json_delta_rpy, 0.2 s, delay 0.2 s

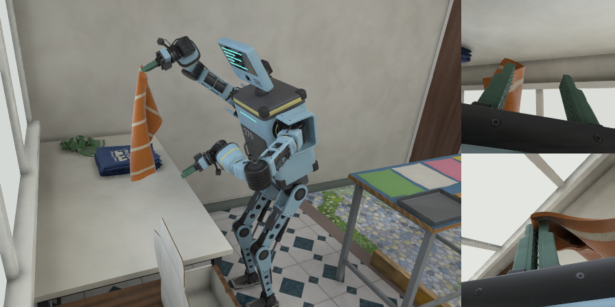R 628 -83 1431, 89 0 -45, -26 -82 -51, 4. L 495 68 981, 79 -24 -57, 42 88 21, 58. Base. Camera 997 1517 1769, -41 -82 -40, -90 43 6

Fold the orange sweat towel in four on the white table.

{"right": {"position": {"x": 2.8, "y": 4.0, "z": 1.7}, "rotation": {"roll": -4.2, "pitch": 0.2, "yaw": 2.6}, "grip": 0.00}, "left": {"position": {"x": 2.8, "y": -13.4, "z": 1.2}, "rotation": {"roll": -3.1, "pitch": -4.3, "yaw": 3.1}}}
